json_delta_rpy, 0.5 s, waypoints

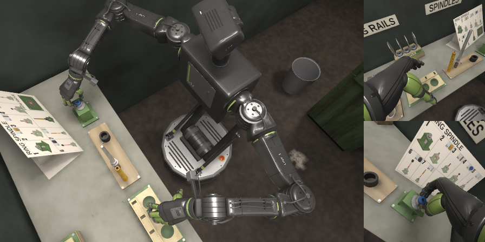R 523 -344 938, 0 1 -100, 99 15 0, 22, tips 15 28 125, 24 63 126, 7 66 125, -10 41 63, -21 40 57. L 457 267 1090, -8 -43 -90, -98 18 0, 96, tips 15 12 123, 21 -106 124, 4 -106 125, -13 -107 122, -28 -104 102. Base. Camera 513 366 2005, -28 -30 -91, -80 60 5

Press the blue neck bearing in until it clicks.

{"right": {"position": {"x": 0.3, "y": 2.3, "z": 23.9}, "grip": 0.33, "thumb": {"thumb_x": -0.1, "thumb_y": -5.0, "thumb_z": 0.2}, "index": {"index_x": 0.1, "index_y": 5.9, "index_z": 0.1}, "middle": {"middle_x": 0.0, "middle_y": 3.9, "middle_z": 0.0}, "ring": {"ring_x": -0.1, "ring_y": 0.1, "ring_z": -0.3}, "little": {"little_x": 0.5, "little_y": -0.5, "little_z": 0.5}}, "left": {"position": {"x": -0.1, "y": -0.1, "z": 0.0}}}
